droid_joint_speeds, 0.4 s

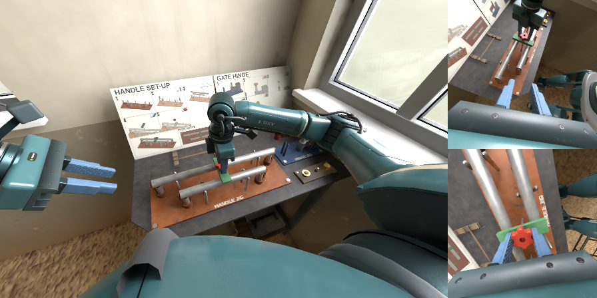R joints 67 38 -70 111 -105 102 164, 417 -138 127, 0 0 -100, -99 11 0, 39. L joints 53 59 -35 132 -79 79 -15, 353 128 265, 11 -63 -76, -99 -17 -1, 33. Torso joints 447. Base. Head -20 45. Camera 106 -28 528, 67 -25 -70, -35 -94 0

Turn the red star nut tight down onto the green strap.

[0.00, 0.00, 0.00, 0.00, 0.00, 0.00, 0.01, 0.53, 0.00, 0.00, 0.00, 0.00, 0.00, 0.00, 0.00, 0.70, 0.000, 0.000, 0.000, 0.000, 0.00, 0.00]
